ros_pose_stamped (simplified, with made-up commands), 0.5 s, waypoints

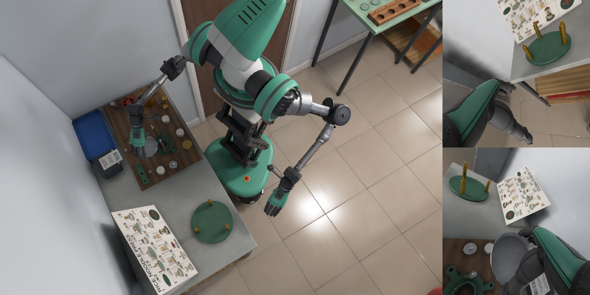R 501 -186 222, 0 0 -100, 74 67 0, 96, tips 15 -20 119, 21 110 122, 4 108 124, -12 103 122, -28 102 103. L 235 439 120, -1 0 -100, -98 -17 1, 96, tips 15 12 123, 21 -106 124, 4 -106 125, -13 -107 122, -28 -104 102. Base. Camera 590 554 1609, -24 -31 -92, -71 70 -5
right_pose: {position: {x: 0.5009, y: -0.1864, z: 0.2224}, orientation: {x: 0.404, y: 0.915, z: 0.000, w: 0.001}}
right_gripper: {position: 0.0960}
right_thumb: {thumb_x: 0.0150, thumb_y: -0.0196, thumb_z: 0.1192}
right_index: {index_x: 0.0213, index_y: 0.1099, index_z: 0.1223}
right_middle: {middle_x: 0.0044, middle_y: 0.1075, middle_z: 0.1243}
right_ring: {ring_x: -0.0121, ring_y: 0.1032, ring_z: 0.1219}
right_little: {little_x: -0.0280, little_y: 0.1021, little_z: 0.1034}
left_pose: {position: {x: 0.2347, y: 0.4395, z: 0.1200}, orientation: {x: 0.766, y: -0.643, z: -0.005, w: 0.003}}
left_gripper: {position: 0.0960}
left_thumb: {thumb_x: 0.0151, thumb_y: 0.0120, thumb_z: 0.1231}
left_index: {index_x: 0.0211, index_y: -0.1057, index_z: 0.1242}
left_middle: {middle_x: 0.0040, middle_y: -0.1062, middle_z: 0.1253}
left_ring: {ring_x: -0.0125, ring_y: -0.1069, ring_z: 0.1216}
left_little: {little_x: -0.0281, little_y: -0.1044, little_z: 0.1022}
base: {forward: 0.0000, left: 0.0000, turn_left: 0.000}

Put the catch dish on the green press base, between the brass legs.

right_pose: {position: {x: 0.5000, y: -0.1852, z: 0.2231}, orientation: {x: 0.405, y: 0.914, z: -0.003, w: 0.002}}
right_thumb: {thumb_x: 0.0141, thumb_y: -0.0131, thumb_z: 0.1211}
right_index: {index_x: 0.0198, index_y: 0.1010, index_z: 0.1251}
right_middle: {middle_x: 0.0055, middle_y: 0.1037, middle_z: 0.1248}
right_ring: {ring_x: -0.0122, ring_y: 0.1014, ring_z: 0.1223}
left_pose: {position: {x: 0.2342, y: 0.4408, z: 0.1194}, orientation: {x: 0.765, y: -0.644, z: -0.004, w: 0.003}}
base: {forward: -0.0023, left: 0.1090, turn_left: 0.135}
